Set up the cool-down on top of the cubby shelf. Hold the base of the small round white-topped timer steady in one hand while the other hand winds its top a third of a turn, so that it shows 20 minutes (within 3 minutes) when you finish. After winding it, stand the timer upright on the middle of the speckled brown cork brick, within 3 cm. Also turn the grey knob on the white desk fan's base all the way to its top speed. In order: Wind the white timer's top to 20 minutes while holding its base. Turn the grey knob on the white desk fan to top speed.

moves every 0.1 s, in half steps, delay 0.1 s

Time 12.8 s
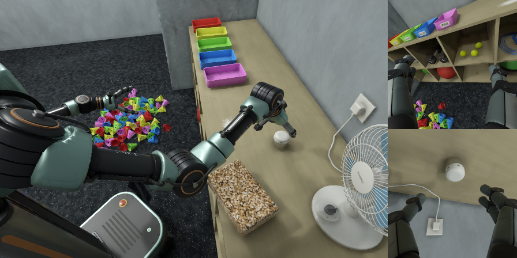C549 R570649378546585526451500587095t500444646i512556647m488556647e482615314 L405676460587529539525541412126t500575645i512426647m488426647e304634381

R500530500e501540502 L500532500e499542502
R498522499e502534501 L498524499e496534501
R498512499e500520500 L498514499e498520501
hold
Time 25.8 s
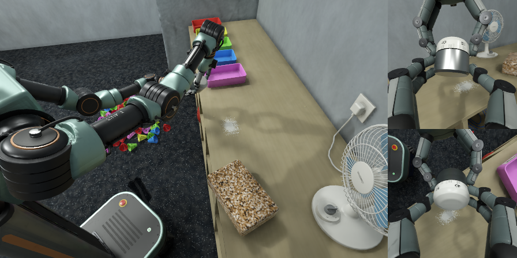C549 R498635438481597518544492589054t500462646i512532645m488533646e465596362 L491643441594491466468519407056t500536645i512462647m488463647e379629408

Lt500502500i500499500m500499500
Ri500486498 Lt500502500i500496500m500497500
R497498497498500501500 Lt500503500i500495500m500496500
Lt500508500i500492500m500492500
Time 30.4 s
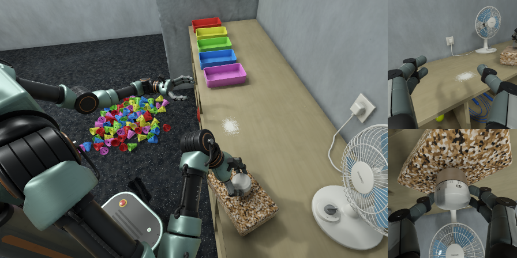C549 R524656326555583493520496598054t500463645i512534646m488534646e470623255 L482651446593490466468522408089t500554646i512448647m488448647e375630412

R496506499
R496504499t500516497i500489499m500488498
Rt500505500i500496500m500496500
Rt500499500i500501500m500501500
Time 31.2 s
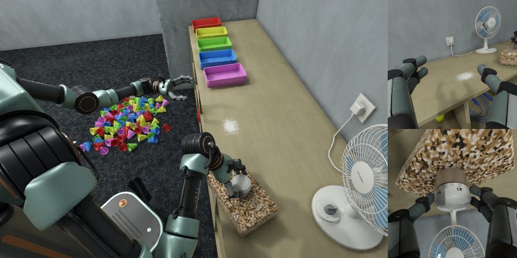C549 R524658326555583493520496598060t500460645i512537647m488537647e468625256 L482651446593490466468522408089t500554646i512448647m488448647e375630412

Rm500510500
Rm500506500
hold
hold
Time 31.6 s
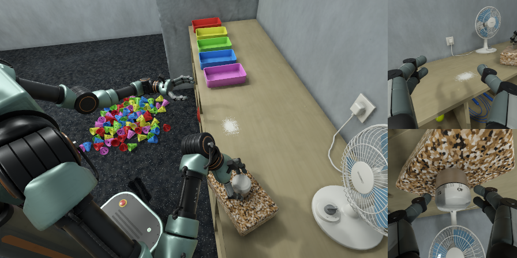C549 R524659326555583493520496598075t500453645i512545647m488546647e468625256 L482651446593490466468522408089t500554646i512448647m488448647e375630412

hold
R494482500
R492464500
R490442501
R496432501501498502500
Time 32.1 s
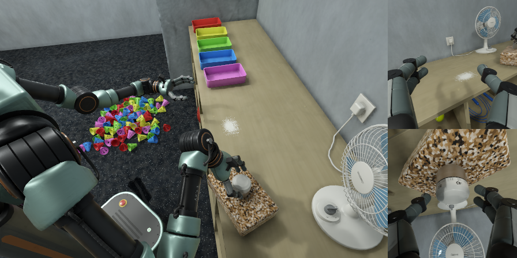C549 R523654326555583493520496598076t500453645i512546647m488546647e470623256 L482651446593490466468522408089t500554646i512448647m488448647e375630412

R529444501501490504500
R566466501501480504500
R588496498500474506500
R597516491500472506500t500501500m500499500
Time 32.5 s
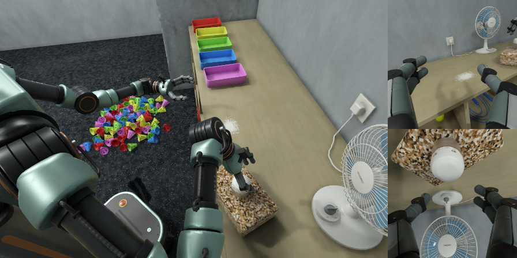C549 R533644327553585498510496599076t500453645i512546647m488546647e483601251 L482651446593490466468522408089t500554646i512448647m488448647e375630412

R597530483502470506500
R593534478503468505500m500499500
R591536470507466504500t500501500i500499500m500499500
R590538464511464501500
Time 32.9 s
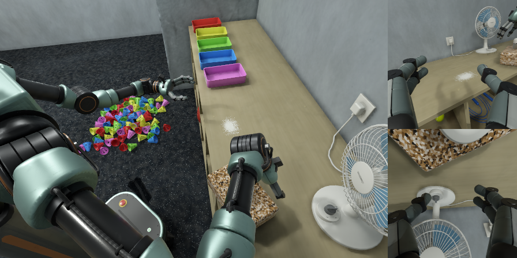C549 R553651323548587511487495599075t500453645i512546647m488546647e488585248 L482651446593490466468522408089t500554646i512448647m488448647e375630412

R577532461512466497500t500504500i500497500m500497500
R564526459511470493500t500501500i500499500m500499500
R557520456510474491500t500505500i500496500m500496500
R549520456512476491500t500500501i500499500m500499500
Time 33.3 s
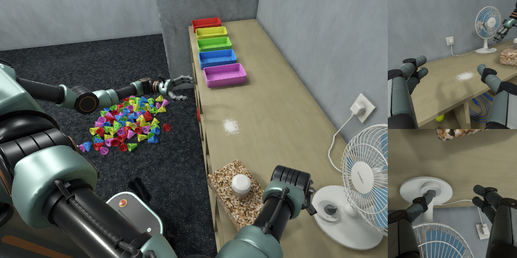C549 R570658315545584529464488592071t500456645i512544647m488544647e489579248 L482651446593490466468522408089t500554646i512448647m488448647e374630412

R544518455513476488500t500501500i500499500m500499500
R540514454512478484500t500499500
R537512453514480482500
R532508455511480480500t500501500i500499500m500499500
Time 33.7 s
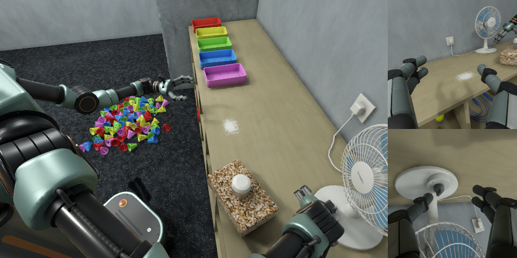C549 R580662306546577544448483584069t500457646i512543647m488543647e486587247 L482651446593490466468522408089t500554646i512448647m488448647e374630412

R526506456511482480500t500501500
R520504464510486483500t500502500i500498500m500498500
R512500474509490485500t500507500i500494500m500494500
R507498486505494488500t500501500i500499500m500499500
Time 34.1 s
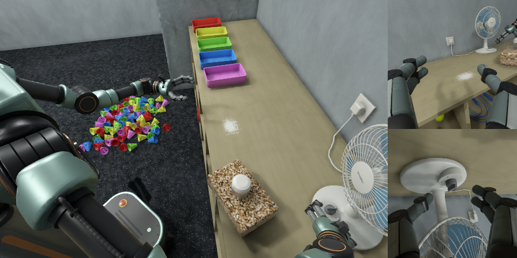C549 R586664297550566556436484575067t500458646i512542647m488541647e484596248 L482651446593490466468522408089t500554646i512448647m488448647e375630412

Rt500499500
R496496499
hold
hold
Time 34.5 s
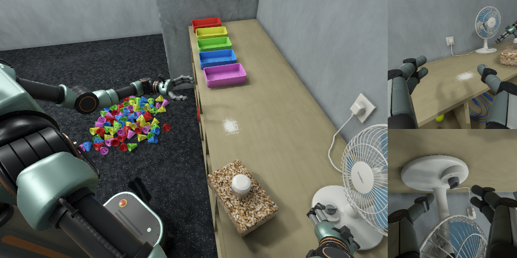C549 R587664296551564558434485574065t500459646i512541647m488540647e484598249 L482651446593490466468522408089t500554646i512448647m488448647e375630412

R500502508500504500500t500503500i500498500m500498500
R505508517500510500500t500506500i500495500m500495500
R511514528500518500500t500501500i500499500m500499500
R517518535500522500500t500504500i500496500m500496500
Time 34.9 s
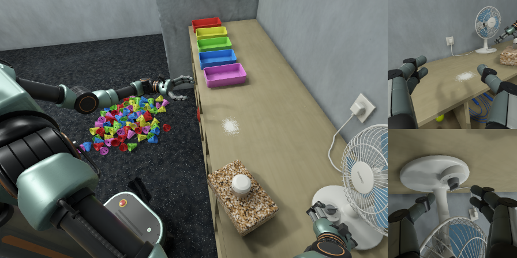C549 R588666298554564555438485577059t500462646i512538647m488538647e484600250 L482651446593490466468522408089t500554646i512448647m488448647e375630412

R521524540500522500500i500497500m500497500
R524528537500520500500i500498500m500498500
R524526529499512498500t500506499i500495499m500495499
R520520520t500501500i500499500m500499500
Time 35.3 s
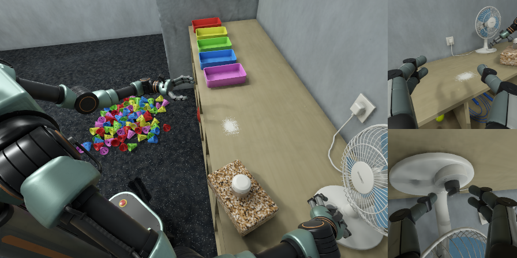C549 R594672306561564547451485586054t500464646i512536647m488536647e484610258 L482651446593490466468522408089t500554646i512448647m488448647e375630412

R514514513t500504500i500496500m500496500
R509510510t500500501i500498500m500498500
R503504505t500503500
R501500502t500499500i500499500
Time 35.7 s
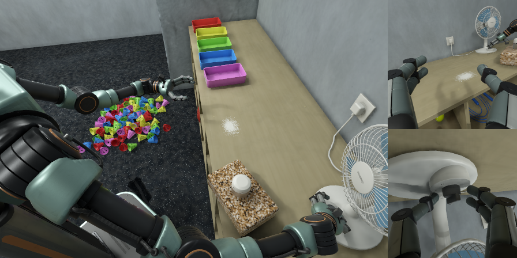C549 R597675309562564546451485586048t500467646i512532646m488532646e486615268 L482651446593490466468522408089t500554646i512448647m488448647e374630412

hold
Rt500504500i500496500m500496500
Rt500512500i500489500m500488500
Rt500512500i500489500
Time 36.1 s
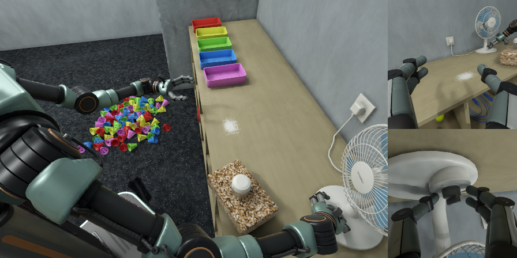C549 R598676309562564546451485586044t500469646i512530646m488530646e486615269 L482651446593490466468522408089t500554646i512448647m488448647e374630412

Rt500502499i500501500m500501500
Rt500504498i500501500m500503500
Rt500506497i500500499m500501499
R494496502
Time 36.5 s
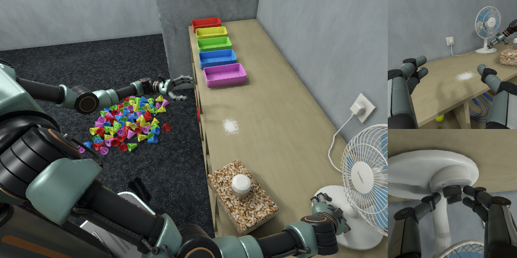C549 R598676309562564546451486586038t500471646i512526646m488526646e486615269 L482651446593490466468522408089t500554646i512448647m488448647e375630412

Rm500498499
Rt500507498
hold
hold
R494496502501508502500
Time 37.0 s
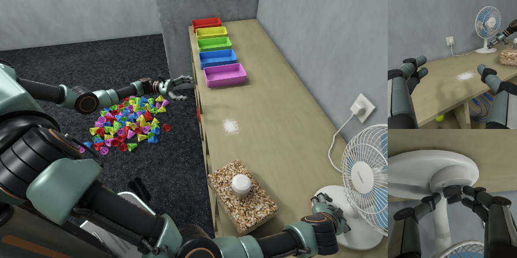C549 R598676309562564546451486586036t500471646i512525646m488524645e486615269 L482651446593490466468522408089t500554646i512448647m488448647e374630412

R492496502501514502500
R492498502500522500500t500508499i500496500m500497500
R496498501500528500500t500504500
R497498503500532500500t500504499
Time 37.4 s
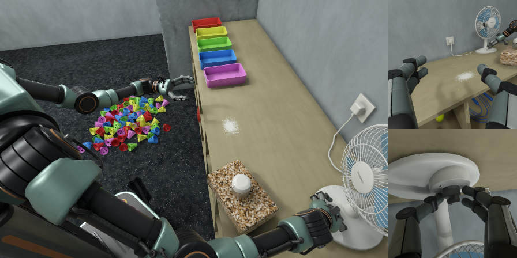C549 R597676309567564538462485591029t500478644i512524646m488523645e484616267 L481651446593490466468522408089t500554646i512448647m488448647e374630412

R495498503500534500500m500498500
R495498503500538500500t500506499i500496500m500496500
R495498505500544500500t500506499
R495498505500548500500
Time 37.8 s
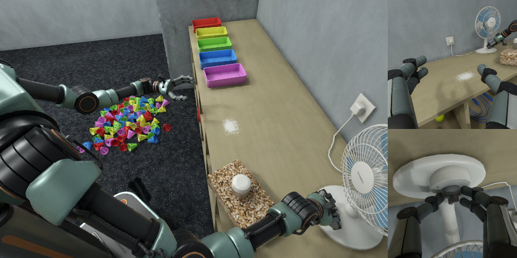C549 R598675309574564519488485598025t500479645i512521646m488520645e482619267 L482651446593490466468522408089t500554646i512448647m488448647e375630412

R496498507500556500500t500507498i500496499m500498500
R498498507500562500500t500508498i500495499m500498500
R498498507500560500500 L498498501
R498498507500554500500
